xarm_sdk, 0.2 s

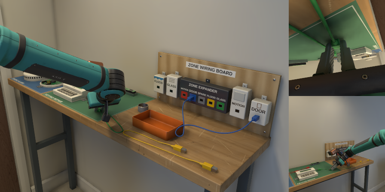R 663 -62 18, 48 58 -66, -77 64 0, 13. Camera -162 -640 447, 85 39 -36, 43 -91 1
arm.set_servo_cartesian([662.7, -61.5, 17.9, 180.0, 48.7, -129.5])
arm.set_gripper_position(103)

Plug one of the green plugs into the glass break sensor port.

arm.set_servo_cartesian([668.6, -70.8, 46.8, 180.0, 47.5, -135.5])
arm.set_gripper_position(2)
